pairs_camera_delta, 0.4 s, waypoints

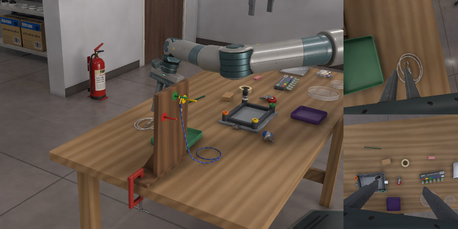R 397 -462 1972, -3 92 40, 72 -26 65, 128. L -58 -18 1750, -27 90 34, -80 -41 44, 18. Base. Camera 764, 3 -92 -40

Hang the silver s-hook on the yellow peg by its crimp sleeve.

R: position x=+0 y=+0 z=+0 rotation rx=+0.0 ry=+0.0 rz=+0.0 | L: position x=-31 y=+12 z=+48 rotation rx=+4.8 ry=-7.4 rz=-18.3 | base forward=+0 left=+0 turn_left=+0.0
